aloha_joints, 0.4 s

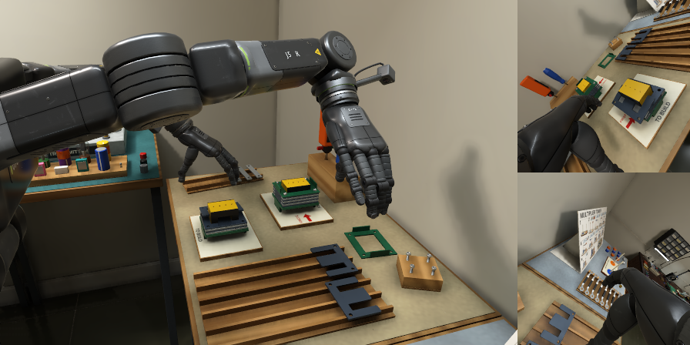R joints 114 18 -116 49 78 -105 111, 630 -308 240, 0 -9 -100, 2 -100 9, 96, tips 16 -24 117, 21 94 125, 4 98 125, -13 117 116, -28 112 97. L joints 85 47 -88 123 50 -68 61, 452 105 93, 1 -1 -100, -92 38 -1, 96, tips 15 20 119, 21 -113 120, 4 -114 121, -13 -114 118, -28 -111 98. Torso joints 255. Base. Camera 321 -784 529, 26 87 -42, 96 -28 0
[1.486, 0.821, -1.541, 2.154, 0.873, -1.188, 1.057, 1.00, 0.015, 0.020, 0.119, 0.021, -0.113, 0.120, 0.004, -0.114, 0.121, -0.013, -0.114, 0.118, -0.028, -0.111, 0.098, 1.986, 0.314, -2.029, 0.864, 1.368, -1.833, 1.936, 1.00, 0.016, -0.024, 0.117, 0.021, 0.094, 0.125, 0.004, 0.098, 0.125, -0.013, 0.117, 0.116, -0.028, 0.112, 0.097, 0.255, 0.000, 0.000, 0.000]

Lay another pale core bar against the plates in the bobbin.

[1.508, 0.969, -1.545, 1.996, 1.213, -0.885, 0.417, 1.00, 0.015, 0.020, 0.119, 0.021, -0.113, 0.120, 0.004, -0.114, 0.121, -0.013, -0.114, 0.118, -0.028, -0.111, 0.098, 1.986, 0.314, -2.029, 0.863, 1.367, -1.833, 1.936, 1.00, 0.016, -0.024, 0.117, 0.021, 0.094, 0.125, 0.004, 0.098, 0.125, -0.013, 0.117, 0.115, -0.028, 0.113, 0.096, 0.255, 0.000, 0.000, 0.000]
